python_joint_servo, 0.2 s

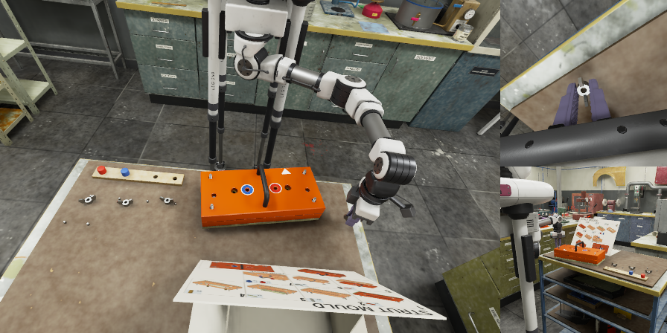R joints -68 93 83 72 89 97 -75, 769 323 50, 0 0 -100, 94 -34 0, 17. Torso joints 627. Base. Camera 1126 -7 649, -65 4 -76, -5 99 10
arm.servo_j([-1.179, 1.617, 1.454, 1.259, 1.558, 1.694, -1.312])
arm.gripper.move(0.017)
torso.move(0.627)
base.move(0.000, 0.000, 0.000)

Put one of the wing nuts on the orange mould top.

arm.servo_j([-1.185, 1.649, 1.400, 1.342, 1.528, 1.752, -1.298])
arm.gripper.move(0.000)
